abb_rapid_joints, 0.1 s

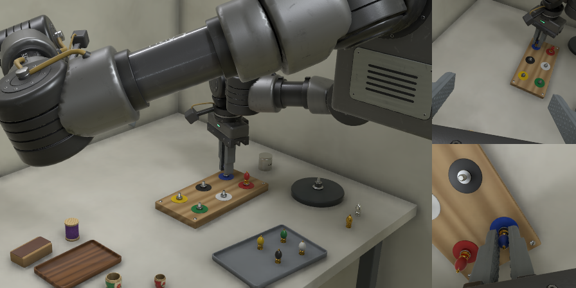R joints 32 -10 -15 56 44 -90 85, 580 -150 44, -1 0 -100, 93 -36 -1, 12. L joints 57 49 -60 94 -50 8 -133, 590 199 278, 28 -74 -61, -96 -27 -11, 110. Torso joints 881. Base. Camera -351 988 771, 59 -69 -42, -75 -66 3
T_ROB_R: MoveAbsJ [31.8,-9.9,-14.6,56.1,43.6,-89.6,85.0], vmax, fine, tool0;
T_ROB_R: g_MoveTo 12.2;
T_ROB_L: MoveAbsJ [56.7,48.6,-60.5,93.9,-50.3,8.0,-132.6], vmax, fine, tool0;
T_ROB_L: g_MoveTo 110.0;
Set_torso [881.1];
Set_base [0.0,0.0,0.0];

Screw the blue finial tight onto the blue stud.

T_ROB_R: MoveAbsJ [34.0,-12.4,-12.1,52.0,55.7,-86.5,101.8], vmax, fine, tool0;
T_ROB_R: g_MoveTo 7.6;
T_ROB_L: MoveAbsJ [56.8,48.6,-60.4,94.0,-50.4,8.0,-132.5], vmax, fine, tool0;
Set_torso [880.1];
Set_base [-0.1,-0.1,0.0];
